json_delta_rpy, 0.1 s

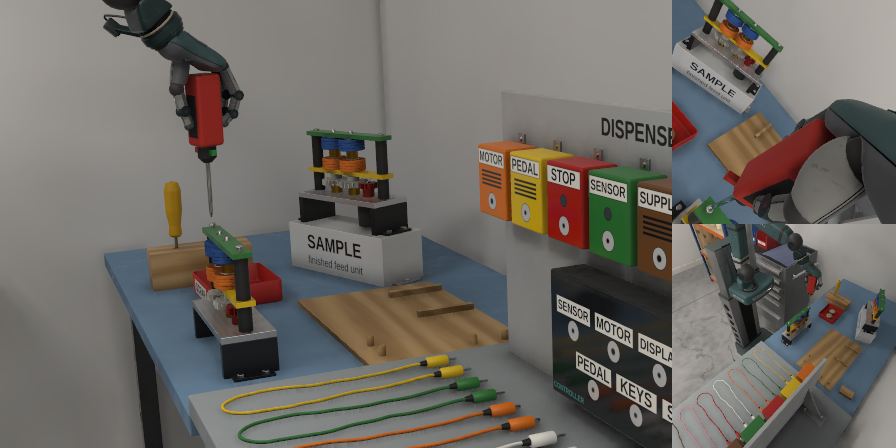R 508 80 1164, 1 1 -100, 99 13 1, 36, tips 16 22 124, 21 72 125, 5 74 125. Base. Camera 59 -1483 1320, 38 90 -20, 92 -40 -6

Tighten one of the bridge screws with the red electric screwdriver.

{"arm": {"grip": 0.22}}
